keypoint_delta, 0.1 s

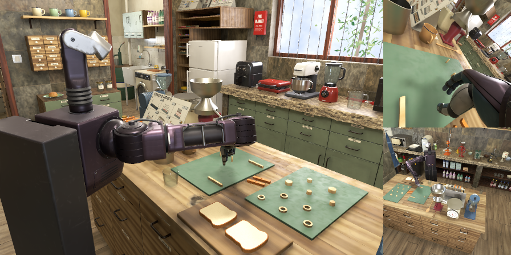R 144 541 1088, -1 100 0, 18 0 98, 27, tips 12 20 104, 19 59 106, 5 59 106, -8 34 55, -18 33 50. Base. Camera 1537, 0 33 94, 100 1 0

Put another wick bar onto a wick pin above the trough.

R557523475495500507508499494t500500501i500500500m500500500r500500499l501500500 B500500500
